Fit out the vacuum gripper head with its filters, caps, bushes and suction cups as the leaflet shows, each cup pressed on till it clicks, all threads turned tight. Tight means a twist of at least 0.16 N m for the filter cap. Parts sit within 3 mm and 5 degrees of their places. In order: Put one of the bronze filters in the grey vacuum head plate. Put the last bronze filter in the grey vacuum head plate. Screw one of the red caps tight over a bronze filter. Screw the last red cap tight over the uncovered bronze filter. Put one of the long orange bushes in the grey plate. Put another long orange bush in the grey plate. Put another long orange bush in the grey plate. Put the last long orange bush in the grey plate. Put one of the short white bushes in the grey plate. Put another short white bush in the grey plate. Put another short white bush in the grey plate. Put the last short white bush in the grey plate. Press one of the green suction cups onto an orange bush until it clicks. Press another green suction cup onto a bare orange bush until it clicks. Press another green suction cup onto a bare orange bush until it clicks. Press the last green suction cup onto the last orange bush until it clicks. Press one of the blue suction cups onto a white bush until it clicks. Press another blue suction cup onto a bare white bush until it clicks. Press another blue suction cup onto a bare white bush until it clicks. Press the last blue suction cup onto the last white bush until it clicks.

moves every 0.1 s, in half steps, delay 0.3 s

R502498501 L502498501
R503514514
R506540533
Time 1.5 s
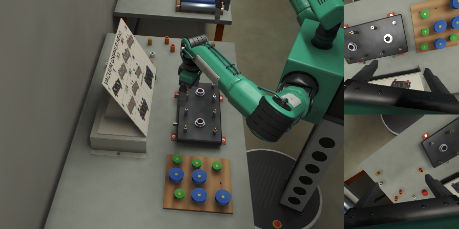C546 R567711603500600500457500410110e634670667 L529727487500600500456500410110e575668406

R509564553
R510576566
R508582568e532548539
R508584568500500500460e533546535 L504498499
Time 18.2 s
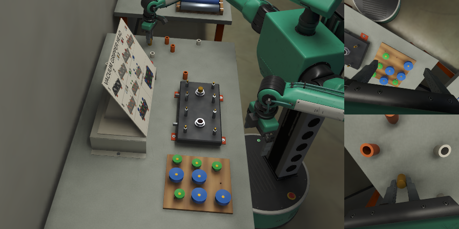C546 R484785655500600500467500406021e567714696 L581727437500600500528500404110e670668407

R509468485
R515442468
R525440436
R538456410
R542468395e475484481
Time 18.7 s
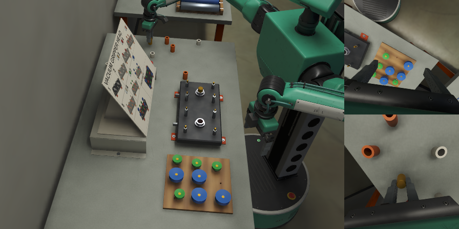C546 R485782653500600500467500406021e567714697 L581727437500600500528500404110e670668407

R544474392e470478477
R544476392
R544476394
R544476392
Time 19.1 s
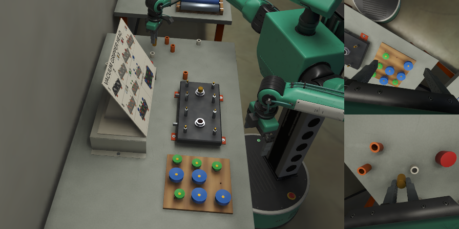C546 R492773635500600500467500406021e565711695 L581727436500600500528500404110e670668407

R544476394e455478458
R544476394e453470452
R544476394
R542476395
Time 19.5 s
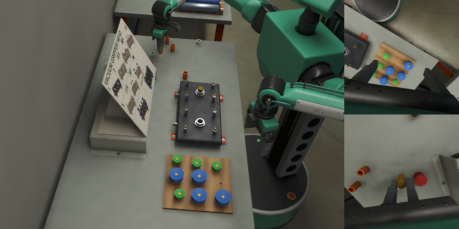C546 R501769612500600500467500406021e557708689 L581727436500600500528500404110e670668407

R542476395
R542476395e449472426
R544476394e451468419
R544476394e454468414
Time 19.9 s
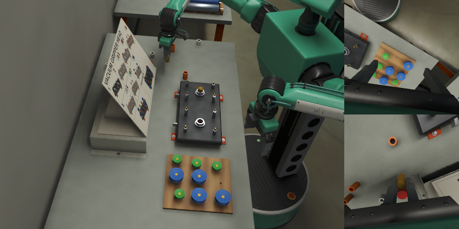C546 R511763587500600501467501406021e544701674 L581727436500600500528500404110e670668407

R544476394e457472410
R542476395e460474405
R542476395498500500500e466476403
R543476397e471476400
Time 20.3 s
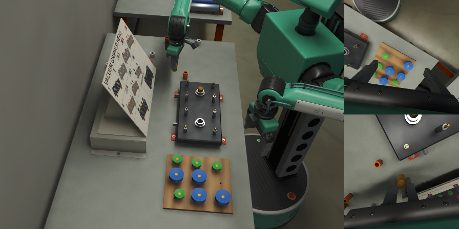C546 R518759568500600501467501406021e537696662 L581727436500600500528500404110e670668407

R543476397e477478397
R543476397e482480393
R543476397e488482392
R542476395e494482392
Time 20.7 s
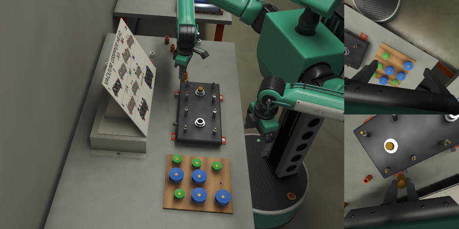C546 R527755546500600500467500406021e530690641 L581727436500600500528500404110e670668407

R542476395e502480390
R545480396
R543488399
R538520410
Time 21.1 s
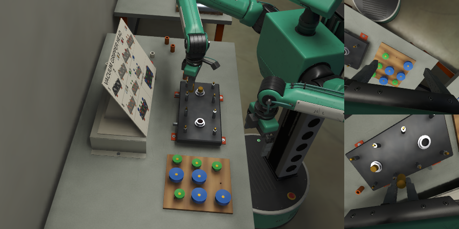C546 R536750523500600500467501406021e527685619 L581727436500600500528500404110e670668407

R530554429
R519570458
R507566486
R502540501
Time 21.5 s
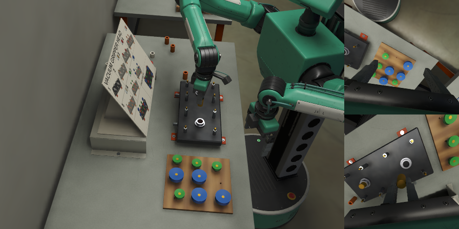C546 R544751503500600501467501406021e528684597 L581727436500600500528501404110e670668407

hold
hold
R500498502
hold
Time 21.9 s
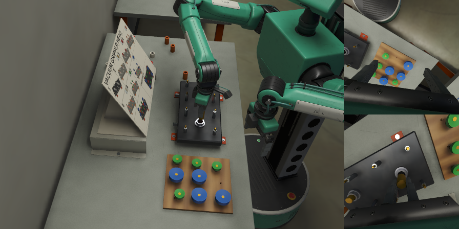C546 R545763499500600500467500406021e528691590 L581727436500600500528500404110e670668407

hold
R501498506
R501498506
hold
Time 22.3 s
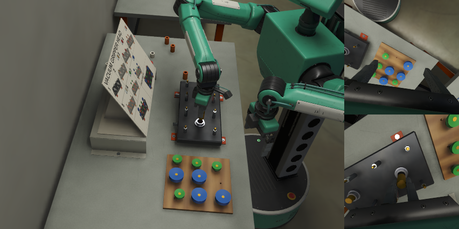C546 R545763499500600500467500406021e528691590 L581727436500600501528501404110e670668407

R501498504
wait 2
R499506502
R499514502
R500518502e501504494
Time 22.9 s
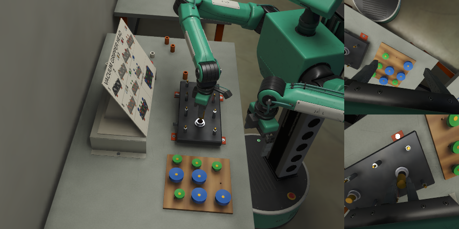C546 R545763499500600500467500406021e528691590 L581727436500600501528501404110e670668407

R500514502e501502494
R500510502
R500510502
R503510503
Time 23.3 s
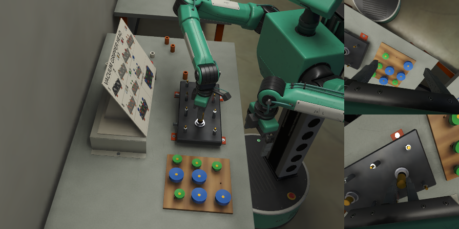C546 R545766499500600500467500406021e527692590 L581727436500600501528501404110e670668407

R502506501
R502502501
hold
hold
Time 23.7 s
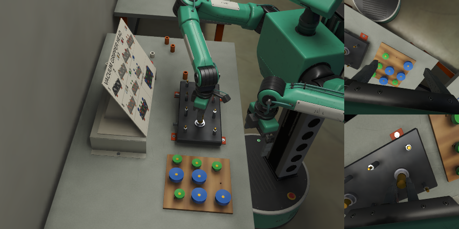C546 R545768499500600500467500406021e527693589 L581727436500600501528501404110e670668407

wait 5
R503510503
R503524503
R502524501
R500514502500500500515
hold
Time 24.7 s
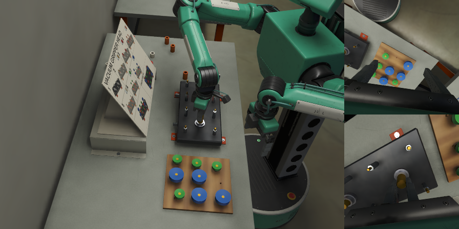C546 R545769499500600500467500406021e527693589 L581727436500600501528501404110e670668407

hold
hold
hold
hold
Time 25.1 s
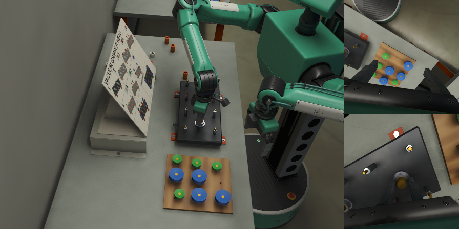C546 R545773499500600500467500406036e527695588 L581727436500600501528501404110e670668407

R500462508
R494428518500498502526
R478420545499494502500
R462438573500494500500
R449460595500494498500
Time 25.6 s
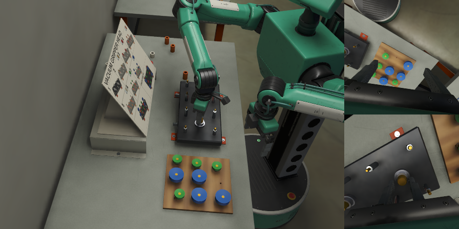C546 R545768500500600500467500406036e527694589 L581727436500600501528501404110e670668407

R445478602500492498500e494496602
R445488604500492500500e499500603
R445488604502492500500e502506600
R445488604502494500500e508506599
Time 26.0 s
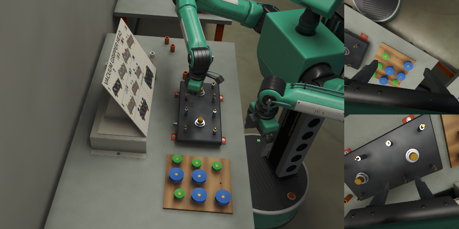C546 R536757515500600499472499404062e526688605 L581727436500600501528501404110e670668407

R445490602500494500500
R445490604500492502500
R445490604502492500500
R443488605502492500500
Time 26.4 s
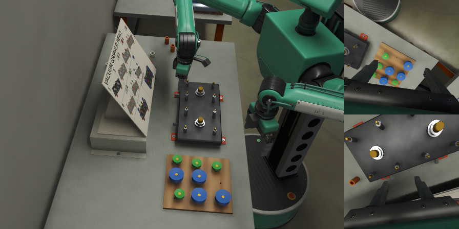C546 R524755536500600500477500403062e527689627 L581727436500600501528501404110e670668407

R445488602500494500500e528510582
R445490604500494502500
R445488604502492501500
R445488604502492500500
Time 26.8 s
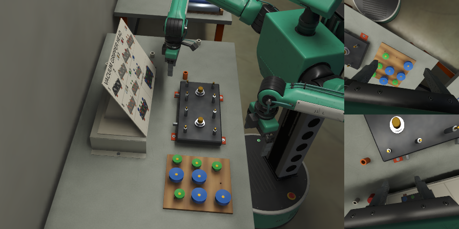C546 R513753557500600500483500402062e531692647 L581727436500600501528501404110e670668407

R445488602500492500500e530514556
R445492602500494500500e532512554
R444496600500494502500e530514548
R451522592502494500500e522526538
